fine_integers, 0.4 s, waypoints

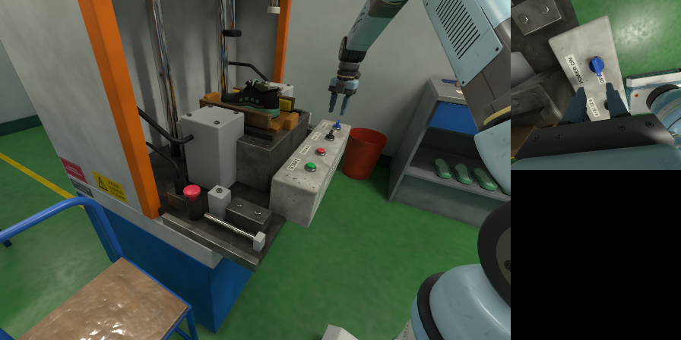R 642 -628 870, -1 3 -100, -100 -2 0, 37. Camera 346 310 1173, 50 -67 -55, -78 -62 5
64180,-62797,86955,-22326,21818,417,3720

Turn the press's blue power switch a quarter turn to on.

64024,-63232,86427,-22573,21615,371,3720
